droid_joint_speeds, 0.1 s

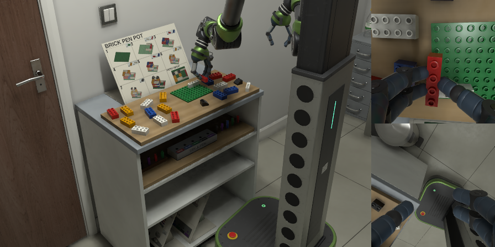R joints 56 -17 131 42 -106 109, 286 -396 204, 0 0 -100, -87 -50 0, 46, tips 0 -32 145, 12 31 147, -12 31 147. L joints -41 29 55 -31 -100 -65, 508 -90 81, -4 -9 -100, 24 97 -9, 9, tips 0 13 144, 12 -13 146, -12 -12 146. Torso joints 772. Base. Camera -683 1331 930, 58 -63 -51, -75 -66 -3

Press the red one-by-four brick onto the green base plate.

[0.00, 0.00, 0.00, 0.00, 0.00, 0.00, 0.63, 0.000, 0.000, 0.000, 0.000, 0.000, 0.000, 0.000, 0.000, 0.000, 0.00, 0.00, 0.00, 0.00, 0.00, 0.00, 1.00, 0.000, 0.010, 0.008, 0.000, 0.000, 0.000, 0.000, 0.000, 0.000, 0.000, 0.000, 0.000, 0.00]
